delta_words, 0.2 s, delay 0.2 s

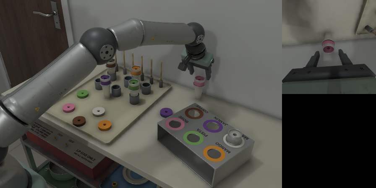R 222 615 1012, 25 91 34, -81 0 59, 62. Base. Camera 735, -1 57 82, 100 2 0

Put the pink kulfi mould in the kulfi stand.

R right 1 down 26 B500500500
